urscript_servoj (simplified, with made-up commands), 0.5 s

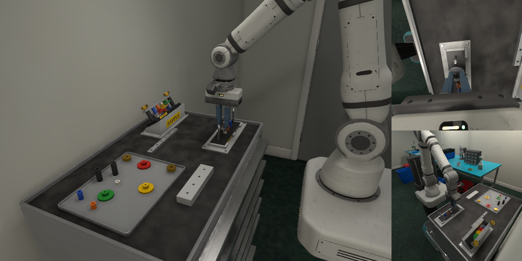R joints 7 8 124 0 47 -95, 450 -48 70, 0 0 -100, 100 -3 0, 14. Torso joints 517. Base. Camera 207 726 457, 36 -81 -46, -92 -40 -2
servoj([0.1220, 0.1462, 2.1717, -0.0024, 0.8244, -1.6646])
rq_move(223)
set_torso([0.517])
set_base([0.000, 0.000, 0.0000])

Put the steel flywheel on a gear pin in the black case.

servoj([0.1219, 0.1674, 2.1853, -0.0024, 0.7893, -1.6645])
rq_move(254)
